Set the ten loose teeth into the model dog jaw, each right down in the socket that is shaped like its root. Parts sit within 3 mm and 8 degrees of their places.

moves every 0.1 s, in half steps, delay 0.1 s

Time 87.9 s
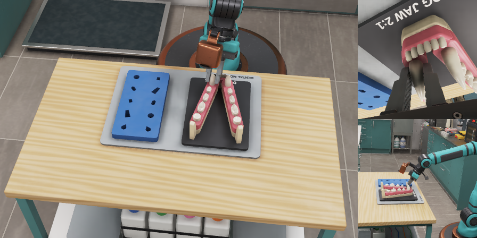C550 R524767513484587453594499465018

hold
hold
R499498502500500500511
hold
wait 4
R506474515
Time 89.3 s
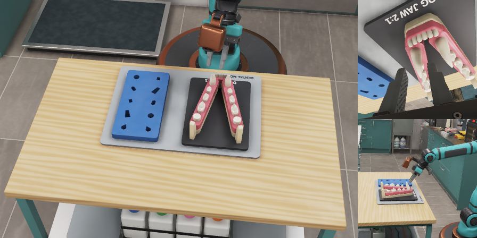C550 R526754519484587453594499465029

R509390528500500500540
R506412517500500500529
R502444508
hold
hold
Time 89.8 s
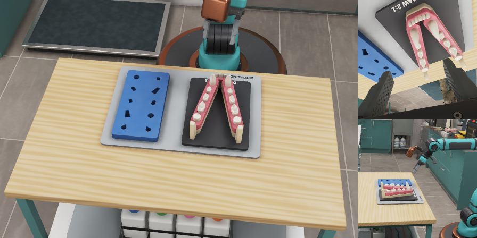C550 R528736524484587453594499465070

hold
hold
hold
hold
hold
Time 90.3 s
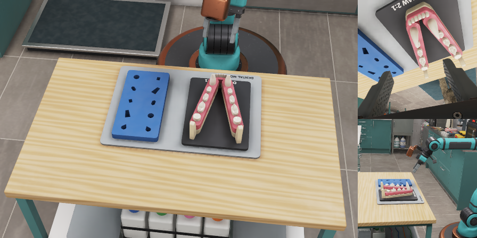C550 R528735524484587453594499465070

hold
hold
hold
hold
hold
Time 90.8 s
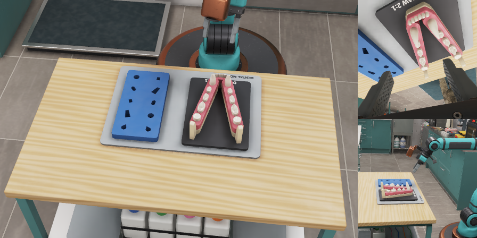C550 R528735524484587453594499465070

done
